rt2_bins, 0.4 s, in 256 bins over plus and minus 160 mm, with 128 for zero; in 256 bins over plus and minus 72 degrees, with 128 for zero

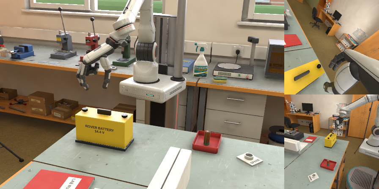R 569 35 240, 0 1 -100, 67 -74 -1, 60, tips 21 26 177, 33 107 178, 9 107 178, -14 57 94, -30 55 85. Base. Camera 1650 927 686, -81 -48 -33, -52 85 2

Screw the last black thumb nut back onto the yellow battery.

1 128 128 128 128 128 128 143 128 128 128 128 128 128 128 128 128 128 128 128 128 128 128 128 128 128
